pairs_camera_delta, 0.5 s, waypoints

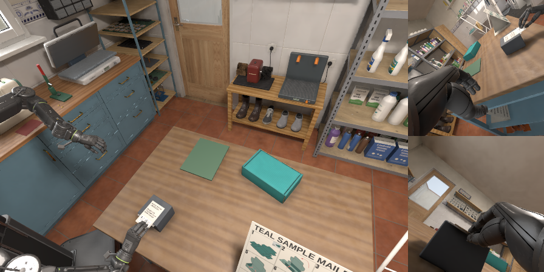R -271 386 924, 40 -33 85, 18 -89 -43, 1, tips 12 31 105, 18 43 106, 3 46 106, -11 46 102, -23 45 92. L -548 83 1113, 33 68 66, -94 15 32, 30, tips 12 -18 105, 18 -61 105, 3 -61 106, -10 -62 102, -23 -63 92. Base. Camera 1832, -9 -69 -71

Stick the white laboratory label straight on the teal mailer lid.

R: position x=-8 y=-30 z=-39 rotation rx=+4.2 ry=+2.1 rz=-2.4 grip=-1 thumb thumb_x=+3 thumb_y=+25 thumb_z=-12 index index_x=-1 index_y=-13 index_z=-6 middle middle_x=+0 middle_y=-8 middle_z=-4 ring ring_x=+0 ring_y=-8 ring_z=-1 little little_x=+0 little_y=-4 little_z=+0 | L: position x=+0 y=+0 z=+0 thumb thumb_x=+0 thumb_y=+0 thumb_z=+0 index index_x=+0 index_y=+0 index_z=+0 middle middle_x=+0 middle_y=+0 middle_z=+0 ring ring_x=+0 ring_y=+0 ring_z=+0 little little_x=+0 little_y=+0 little_z=+0 | base forward=+0 left=+0 turn_left=+0.0
